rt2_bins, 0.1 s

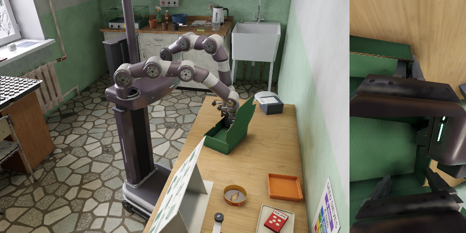R 549 152 72, 7 33 -94, -20 93 31, 92. L 467 209 32, 6 6 -100, 3 100 6, 14. Base. Camera 1059 -1065 947, -53 67 -52, 80 60 -5

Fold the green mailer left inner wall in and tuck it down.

0 128 128 125 128 128 128 5 128 129 126 128 128 128 231 128 128 128
